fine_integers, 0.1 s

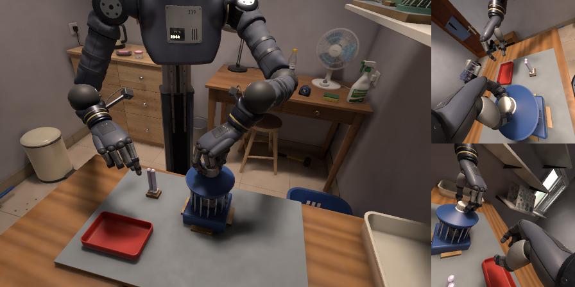R 517 -204 207, 29 29 -91, 87 31 38, 17, tips 15 24 125, 16 69 126, 6 44 75, -10 40 66, -21 39 59. L 551 -13 205, 1 1 -100, -7 100 1, 29, tips 15 -23 124, 25 -67 125, 6 -67 125, -10 -42 57, -22 -42 51. Base. Camera 1008 -162 614, -78 27 -57, 29 96 6
51681,-20371,20699,16797,24832,6352,1734,1533,2387,12474,1550,6875,12565,627,4368,7489,-987,4006,6633,-2099,3920,5924,55109,-1263,20459,-1027,31326,92,2923,1509,-2264,12400,2451,-6704,12492,565,-6671,12467,-1019,-4153,5671,-2181,-4177,5136,0,0,0

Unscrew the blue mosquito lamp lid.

51728,-20357,20687,16801,24829,6345,1780,1530,2410,12472,1537,6909,12569,615,4364,7460,-978,4022,6577,-2066,3919,5906,55104,-1269,20444,-8073,30391,93,1454,1932,-5230,11386,2140,-5234,12095,565,-5371,11967,-1058,-4169,5675,-2144,-4177,5117,19,0,-2
